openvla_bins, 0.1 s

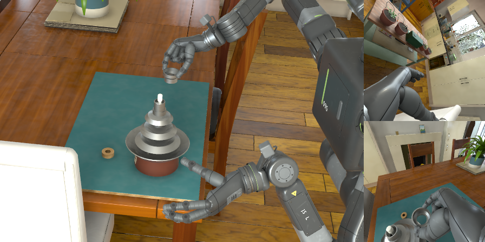R -31 -156 1827, -49 87 7, -69 -44 57, 30, tips 15 14 124, 15 72 125, 6 45 63, -10 43 56, -22 42 51. L -9 136 1285, -95 -22 23, 31 -80 51, 96, tips 15 12 123, 21 -106 124, 4 -106 125, -13 -107 122, -28 -104 102. Base. Camera 1958, 6 -83 -55

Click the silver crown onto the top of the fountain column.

123 134 113 127 124 124 39 128 128 128 128 128 128 128 128 128 128 128 128 128 128 128 128 128 128 128 128 128 255 128 128 128 128 128 128 128 128 128 128 128 128 128 128 128 128 128 128
